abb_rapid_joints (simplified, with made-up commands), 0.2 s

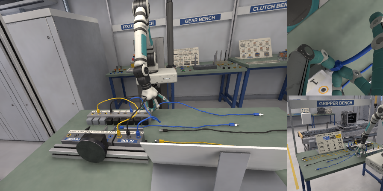R joints 3 17 133 27 33 -23, 442 42 55, 2 24 -97, 100 -6 0, 12, tips 0 -14 133, 91 -30 145, 8 11 132, -5 13 131, -98 -32 141. Torso joints 659. Base. Camera 1152 87 473, -90 -14 -41, -10 99 -11
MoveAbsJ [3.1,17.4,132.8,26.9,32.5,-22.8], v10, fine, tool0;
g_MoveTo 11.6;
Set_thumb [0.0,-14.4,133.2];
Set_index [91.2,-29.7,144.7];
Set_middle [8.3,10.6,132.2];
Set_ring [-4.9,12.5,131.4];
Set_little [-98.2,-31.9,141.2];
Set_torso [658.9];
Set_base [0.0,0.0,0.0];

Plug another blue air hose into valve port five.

MoveAbsJ [3.7,16.6,133.0,26.3,33.1,-22.7], v30, fine, tool0;
g_MoveTo 0.0;
Set_thumb [0.0,-2.9,123.6];
Set_index [91.0,-29.8,144.7];
Set_middle [1.8,3.1,124.9];
Set_ring [-3.0,3.1,125.0];
Set_little [-100.2,-32.5,140.4];
Set_base [0.0,0.2,0.0];
